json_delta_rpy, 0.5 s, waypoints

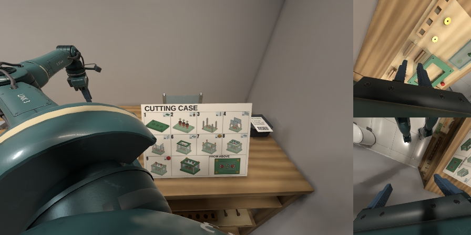R 329 -126 383, 0 0 -100, 0 100 0, 110. L 86 797 196, -1 2 -100, -22 -98 -2, 26. Base. Head 53 38. Camera 82 68 538, 47 62 -62, 80 -61 0

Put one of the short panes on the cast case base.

{"right": {"position": {"x": -0.2, "y": 0.0, "z": 0.1}}, "left": {"position": {"x": -60.0, "y": -30.1, "z": -37.2}, "rotation": {"roll": -1.2, "pitch": -0.8, "yaw": -22.6}}, "base": {"forward": 0.1, "left": -0.1, "turn_left": 0.0}}
